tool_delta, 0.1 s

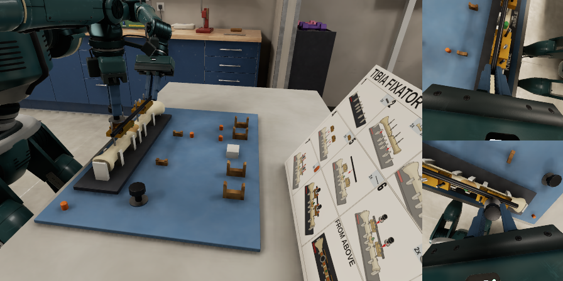R -218 232 589, -4 100 1, 45 3 -89, 30. L -176 271 782, -8 82 -57, -99 0 15, 10. Base. Camera 1225, 1 47 88, 100 -2 0

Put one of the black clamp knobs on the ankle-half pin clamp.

R498499501498503500488 L500500500500500500491 B500500500
